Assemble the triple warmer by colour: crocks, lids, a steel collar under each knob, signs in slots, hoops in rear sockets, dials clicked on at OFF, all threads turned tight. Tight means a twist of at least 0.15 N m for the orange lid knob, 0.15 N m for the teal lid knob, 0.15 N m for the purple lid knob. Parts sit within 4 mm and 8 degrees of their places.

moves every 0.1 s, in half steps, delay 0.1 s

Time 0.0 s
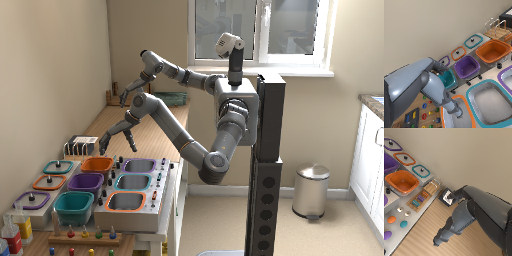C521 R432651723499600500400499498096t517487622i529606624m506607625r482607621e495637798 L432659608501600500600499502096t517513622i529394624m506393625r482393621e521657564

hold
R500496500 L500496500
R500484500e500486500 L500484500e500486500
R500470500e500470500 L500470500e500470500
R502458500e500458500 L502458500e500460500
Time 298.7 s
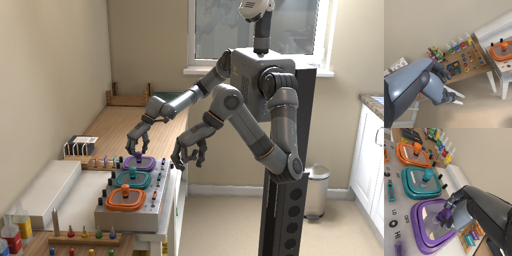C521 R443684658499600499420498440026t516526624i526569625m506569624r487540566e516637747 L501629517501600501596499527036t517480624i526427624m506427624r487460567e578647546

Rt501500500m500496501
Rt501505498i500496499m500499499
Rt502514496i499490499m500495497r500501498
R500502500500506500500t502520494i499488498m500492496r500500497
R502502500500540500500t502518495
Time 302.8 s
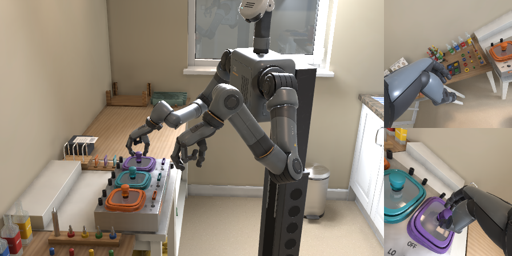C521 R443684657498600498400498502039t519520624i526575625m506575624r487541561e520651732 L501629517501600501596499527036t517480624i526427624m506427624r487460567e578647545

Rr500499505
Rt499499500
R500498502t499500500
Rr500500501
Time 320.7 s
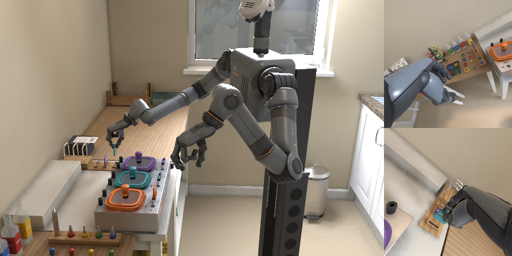C521 R412687692488599498401488500000t517538623i524554625m506553624r487540562e515636747 L501629517501600501596499527036t517480624i526427624m506427624r487460567e578647545

R553426441
R560440434498500500500r500500497
R563450429496500499500e501506494
R568460425e498512488
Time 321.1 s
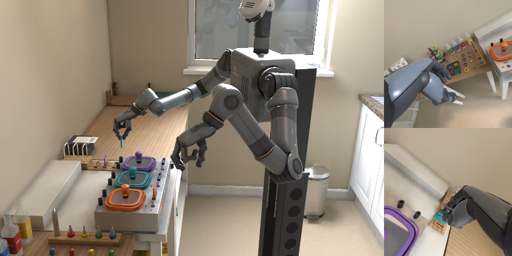C521 R425673678488599496401488501000t516537623i524554625m506553624r487540559e516637748 L501629517501600501596499527036t517480624i526427624m506427624r487460567e578647545

R570468424496500499500m500489494r500501498e497520479
R570476422496500501500e496526471
R571482420e495528463
R571490420498500500500r500502499e494530457
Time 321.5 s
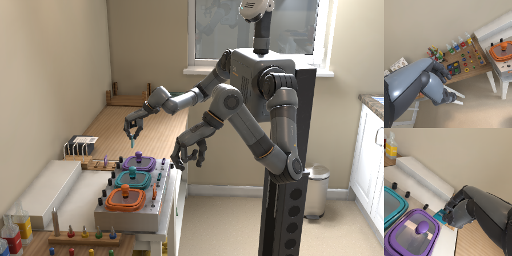C521 R442667659487599493401487501000t516537623i524554625m506553624r487541557e515642742 L501629517501600501596499527036t517480624i526427624m506427624r487460567e578647545

R573496418496500499500e495532453
R573506420496500499500e497532451
R573514420496500499500e502532448
R570530424496500499500e508530449
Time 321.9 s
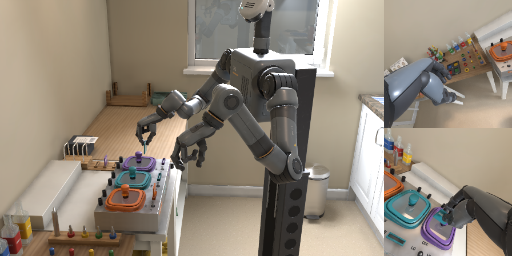C521 R456668643487599491401487502000t517537623i524554625m506553624r486543556e515649731 L501629517501600501596499527036t517480624i526427624m506427624r487460567e578647545

R563544431e511528453
R551556445498498500500e515524466
R536562461498498500500e517518478
R519552479498500500500e514510490
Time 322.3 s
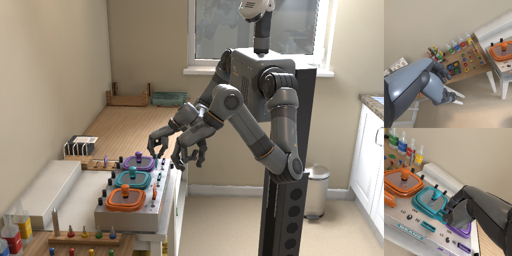C521 R467679631487599489401487502000t517537623i524554625m506553624r486543556e518654723 L501629516501600501596499527036t517480624i526427624m506427624r487460567e578647545

R507532493
R502516500
hold
R500500500
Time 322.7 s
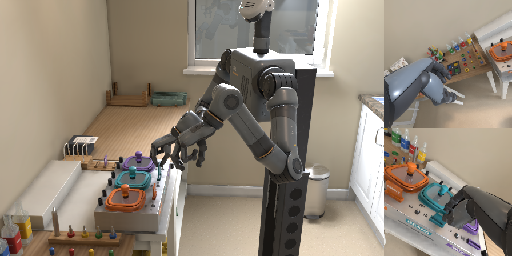C521 R468684630487598489401487502000t517537623i524554625m506553624r486543556e519655722 L501629517501600501596499527036t517480624i526427624m506427624r487460567e578647546

hold
hold
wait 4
R500502500496496497500
R498504500495494495500
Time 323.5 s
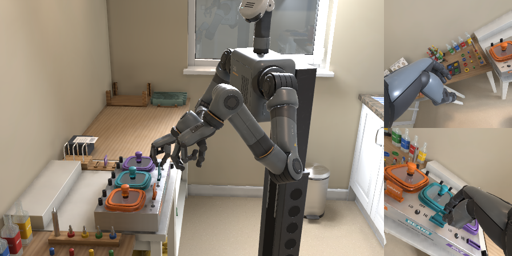C521 R468684629489598487401488501000t517537623i524554625m506553624r486543556e519654723 L501629516501600501596499527036t517480624i526427624m506427624r487460567e578647546

R498506502
R498506502
R500506502
R501504504
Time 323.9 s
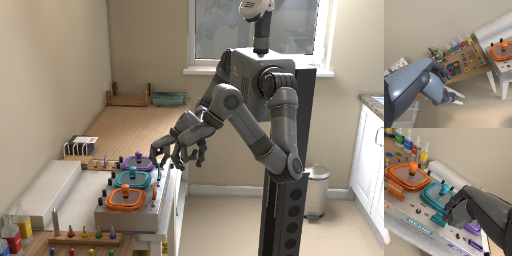C521 R468685630489598486401489500000t517537623i524554625m506553624r486543556e520654724 L501629517501600501596499527036t517480624i526427624m506427624r487460567e578647546

R501504504
R500506502
R500508500
R500508498
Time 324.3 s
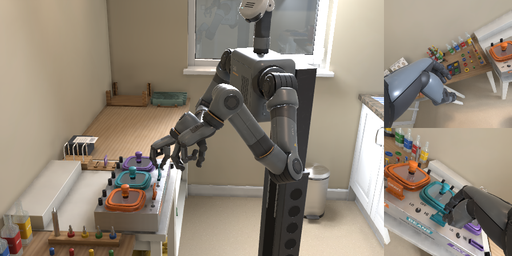C521 R468687630489598486401489500000t517538623i524554625m506553624r486543556e520654725 L501629517501600501596499527036t517480624i526427624m506427624r487460567e578647546

hold
hold
hold
R501504496508500499500
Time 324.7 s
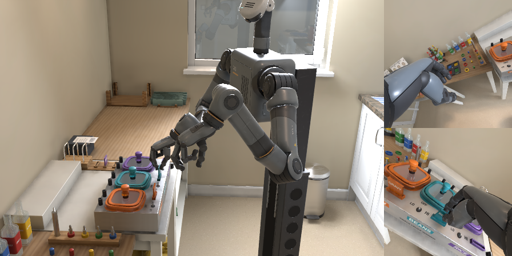C521 R468687630489598486401489500000t517537623i524554625m506553624r486543556e520654724 L501629517501600501596499527036t517480624i526427624m506427624r487460567e578647546

R500510490516500500500
R500510490518500501500
R499506492512498500500t503518493i499490496m500492496
R501504496506500499500t501506498i500497499m500497499
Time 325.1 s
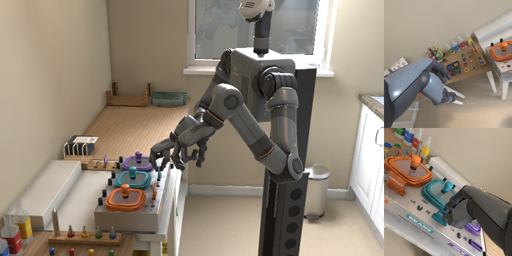C521 R468689628489599497401489498000t516537623i524554625m506553624r486543556e517655719 L501629516501600501596499527036t517480624i526427624m506427624r487460567e578647546

Rt500499500i500501500m500501500
Rt500499500m500501500
Rt500499500i500502500m500502500
Rt500498500i500502500m500502500
